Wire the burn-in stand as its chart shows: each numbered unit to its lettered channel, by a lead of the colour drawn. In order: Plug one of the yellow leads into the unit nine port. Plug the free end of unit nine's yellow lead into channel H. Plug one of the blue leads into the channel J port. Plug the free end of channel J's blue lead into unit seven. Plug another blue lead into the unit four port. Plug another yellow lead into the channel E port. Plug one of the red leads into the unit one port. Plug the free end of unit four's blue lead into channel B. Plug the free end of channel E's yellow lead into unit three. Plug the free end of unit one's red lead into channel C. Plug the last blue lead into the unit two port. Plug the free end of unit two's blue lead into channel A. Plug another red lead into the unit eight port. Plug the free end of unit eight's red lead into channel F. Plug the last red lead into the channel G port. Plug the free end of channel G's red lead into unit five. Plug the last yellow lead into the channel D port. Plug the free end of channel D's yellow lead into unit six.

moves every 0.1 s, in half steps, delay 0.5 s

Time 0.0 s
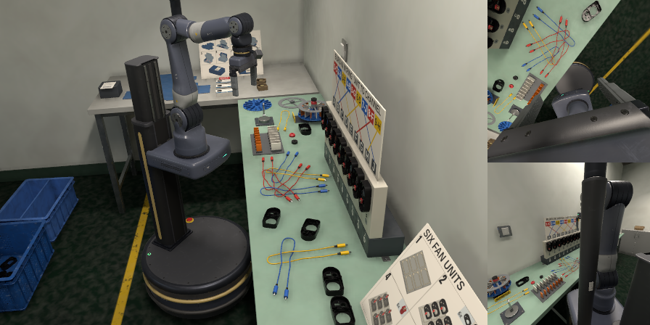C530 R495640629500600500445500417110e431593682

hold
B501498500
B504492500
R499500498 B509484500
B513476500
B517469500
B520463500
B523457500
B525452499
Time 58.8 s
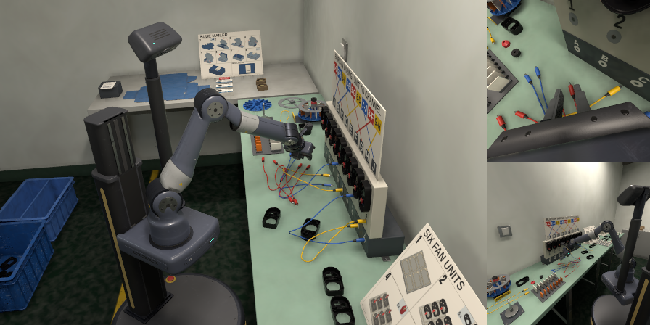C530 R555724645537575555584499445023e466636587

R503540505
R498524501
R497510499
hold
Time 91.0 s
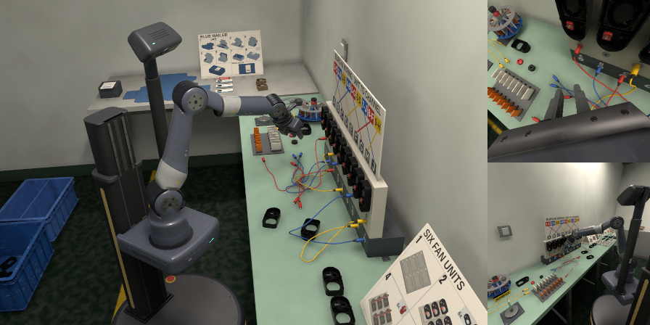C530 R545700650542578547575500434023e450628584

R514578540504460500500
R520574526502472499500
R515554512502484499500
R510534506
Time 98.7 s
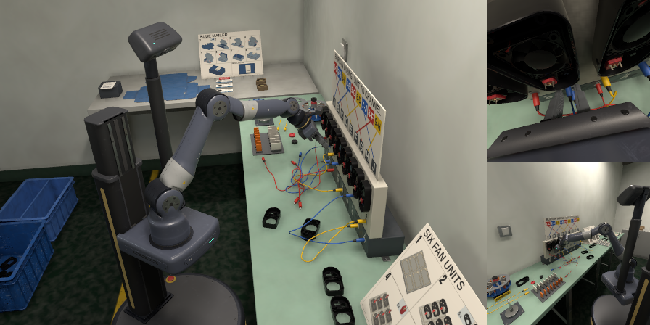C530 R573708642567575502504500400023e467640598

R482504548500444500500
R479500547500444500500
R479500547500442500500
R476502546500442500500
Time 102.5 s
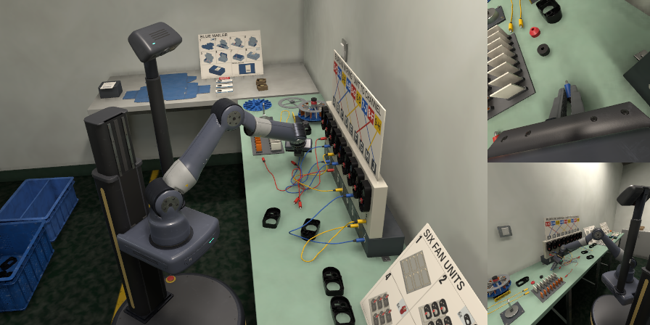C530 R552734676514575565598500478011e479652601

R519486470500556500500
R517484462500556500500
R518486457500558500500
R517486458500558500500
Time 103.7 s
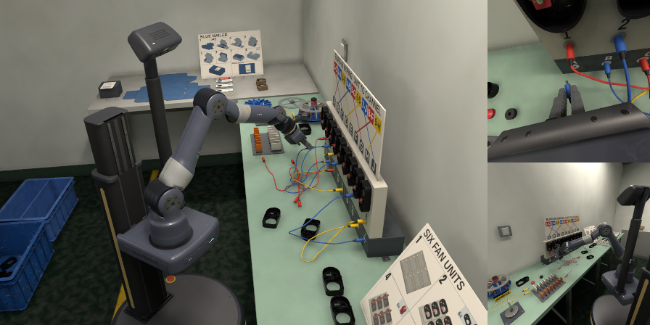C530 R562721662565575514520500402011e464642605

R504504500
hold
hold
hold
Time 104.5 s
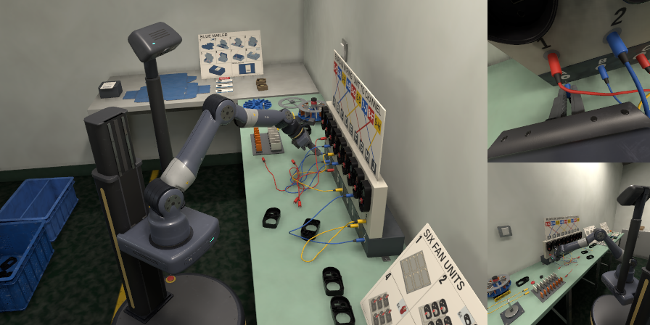C530 R570728660566575502504500400011e471650610

R513498500
R515498499
R518498500
R521498501
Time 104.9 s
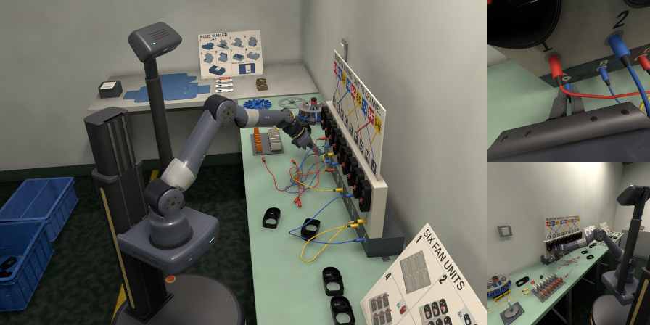C530 R571728660566575503504500400011e472651610

R520500499
R513498500501498497500
R511498499
hold
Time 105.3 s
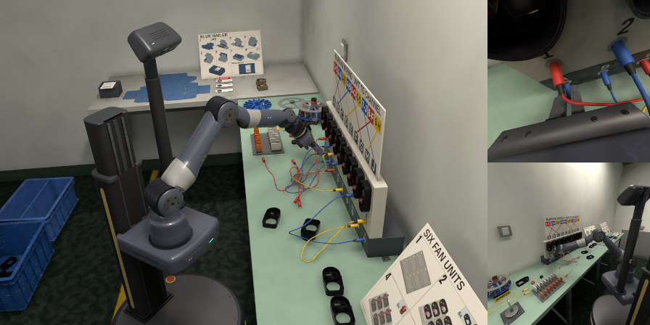C530 R573728660566575502504500400011e473653611

hold
R506498499
R502498499501500497512
hold
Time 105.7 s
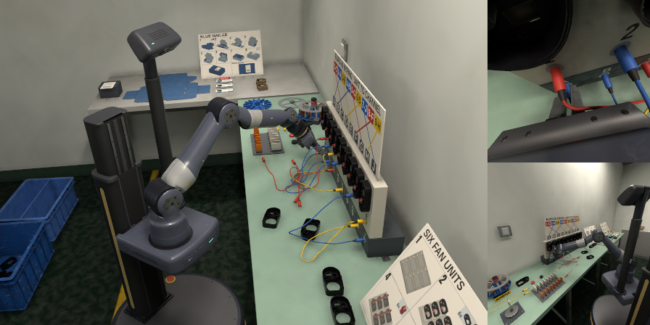C530 R575728660565576502504500400011e474654611

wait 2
R496496497
R486482498
R472464498502498499500
R459440499502494499500
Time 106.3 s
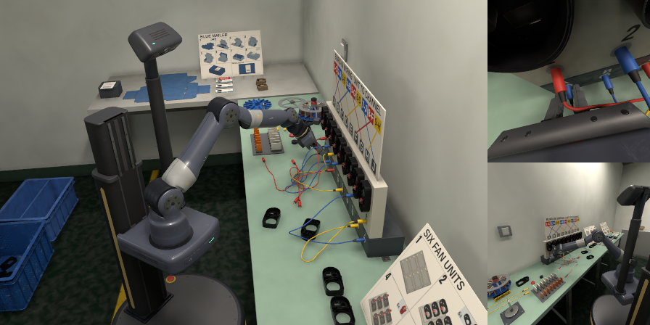C530 R575728660566575502504500400023e474654611

R449420501500488500500
R446408505500474500500
R446410508500462500500
R444430509500452500500
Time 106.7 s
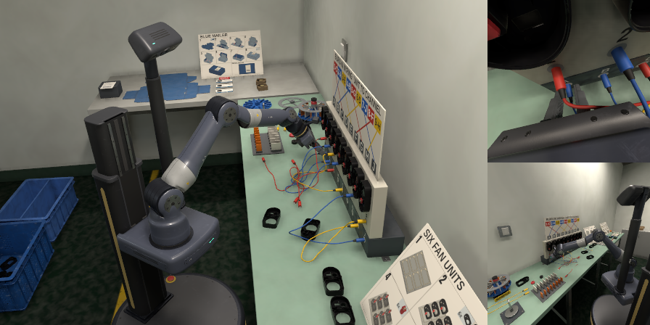C530 R573725660566575503504500400023e473652610

R436454510500444500500
R434480511498442501500
R433492510499442503500
R430498509501442502500
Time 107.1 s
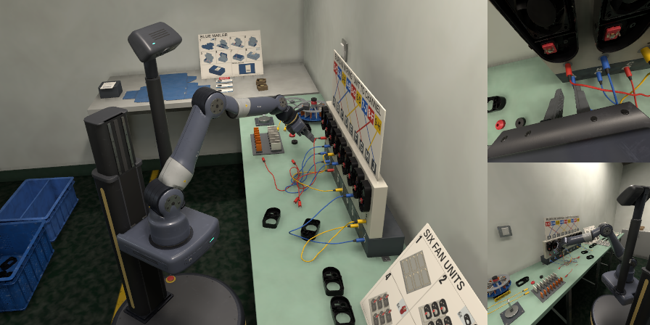C530 R562708661565575513519500402023e463641604

R429500510501442502500
R430502509500442500500
R429502507500442500500
R428508505501442502500
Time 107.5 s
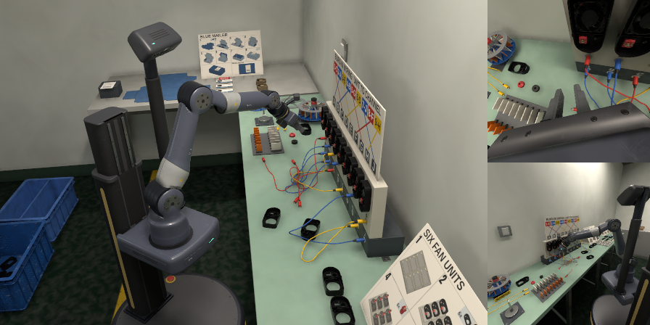C530 R548700664555575537557499418023e453632594

R427520506501442502500
R428546505499442503500
R434570502499446503500
R446582500501458502500
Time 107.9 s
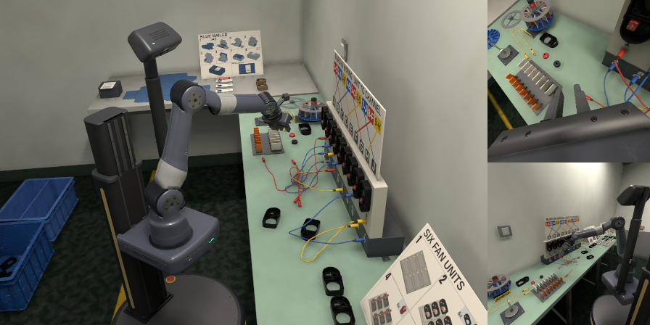C530 R533700666534575557586499450023e448628588

R462578499500470500500
R477558498500482500500
R487536497500490500500
R494520496
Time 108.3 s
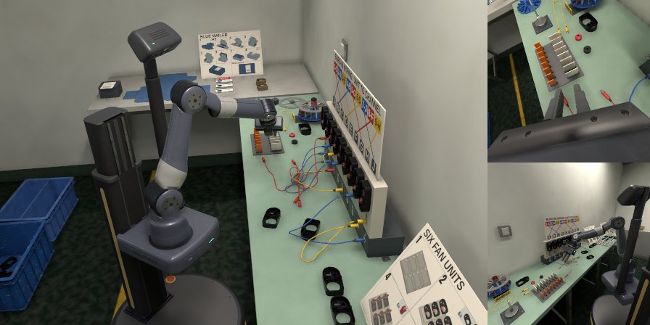C530 R518707668506575566600500491023e449628587

R497510499
hold
hold
hold
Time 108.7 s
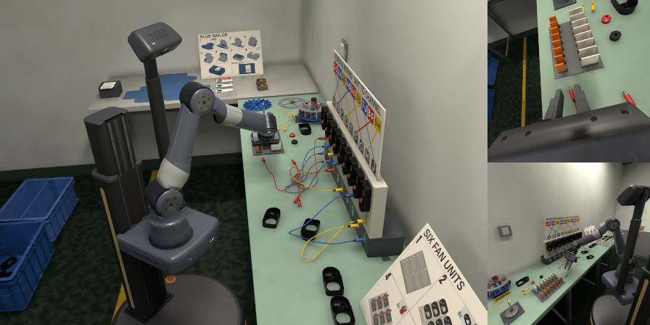C530 R511722668493575566599500511023e455632591

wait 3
R501498497
hold
R499498498
hold
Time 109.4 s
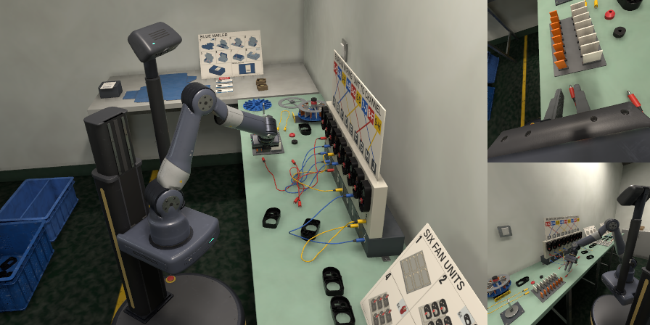C530 R510724668493575566599500512023e457632592

R497502499
R499516503500498500500
R499532507500494500500
R499546507500494500500
R498550505500496500500
R498540501
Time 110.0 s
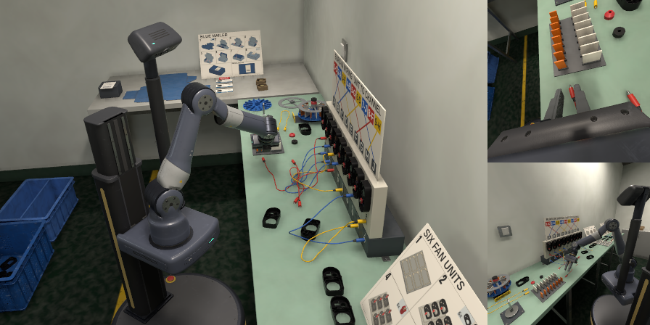C530 R510724668493575566599500512023e457632592

R499524498
R499508498
hold
R499502498500500500477
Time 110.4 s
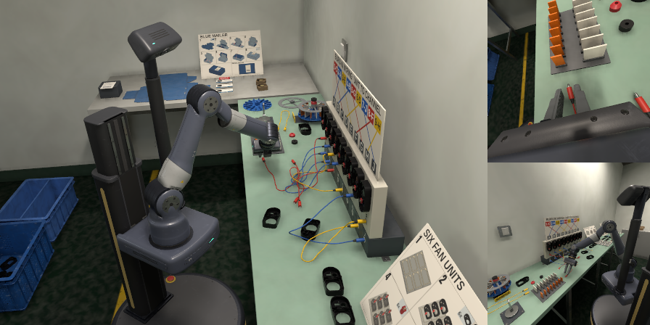C530 R511732669490575565599500515023e460635595

hold
hold
hold
hold
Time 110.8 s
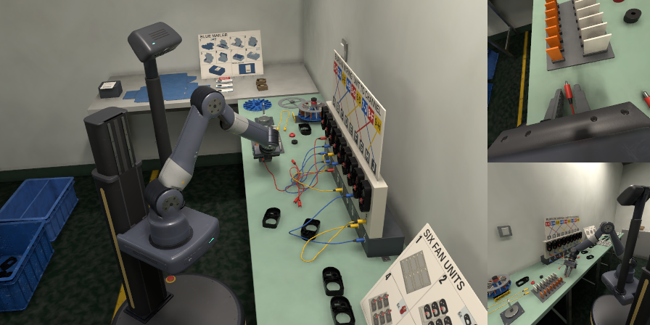C530 R511736670490575565599500515023e463638597

hold
R495480498
R495460489500502500500
R494448462500512500500
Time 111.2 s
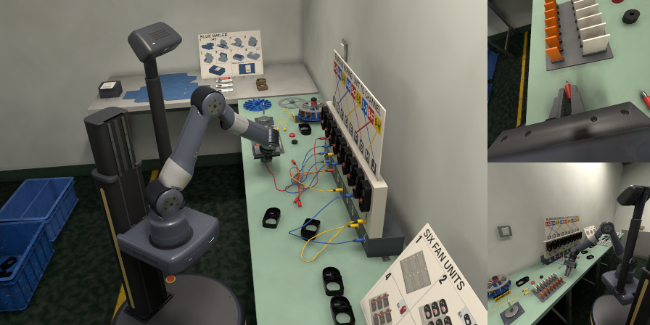C530 R511736670491575566599499515011e463638596

R492450432500524500500
R497462410496536500500
R502476398492546502500
R506484394489550501500
R508488393487552502500
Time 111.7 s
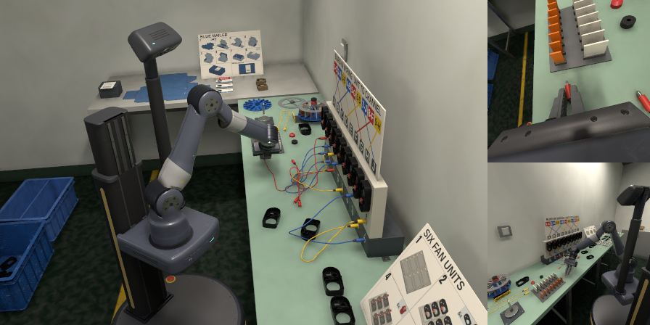C530 R510731668492575566599499513011e461636595

R508490393488554504500
R510490392489554505500
R510490392489554505500
R509490390489556505500
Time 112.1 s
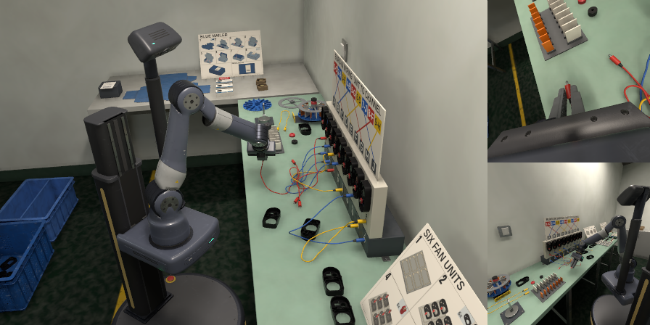C530 R510724648510577563599500484011e448627583

R507490391493556504500
R510490392496556505500
R511490393497556504500
R510490396496556502500
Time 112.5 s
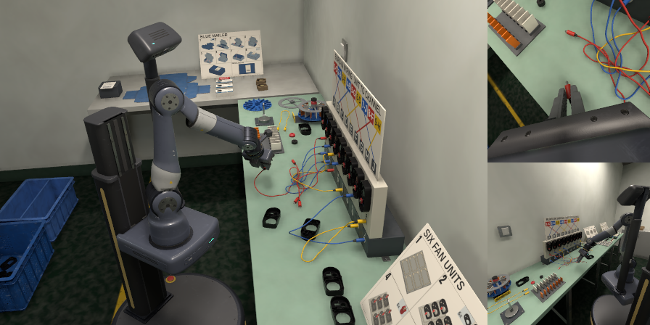C530 R512722624530582548584501446011e434622573

R510490396497558499500
R511490398499556498500
R511492398499556498500
R511490398498556496500
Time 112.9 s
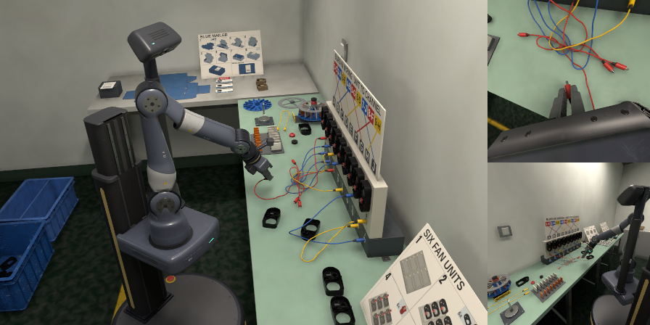C530 R513720601543585530555501417011e423621568

R510490396498554496500
R511490393498552496500
R509490390497550495500
R508490393495546496500
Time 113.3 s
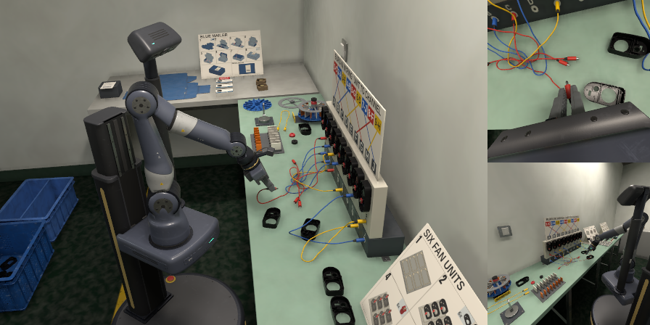C530 R515718578551585509516501401011e416621567

R509490394495542496500
R510490396497538495500
R508490402496534497500
R509490403496532497500
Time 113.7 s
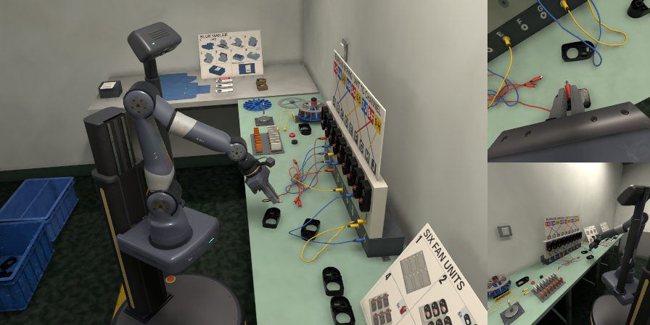C530 R517716556553584488476501403011e416621567

R508492406495528496500
R506492407495526496500
R506492411496524497500
R507492413496522497500
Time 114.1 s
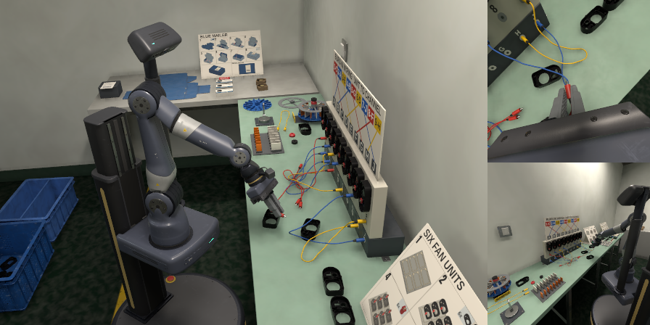C530 R519714534550582471448501414011e420621567

R506492416494518496500
R507492418494518496500
R506494420496518497500
R506494419496516497500
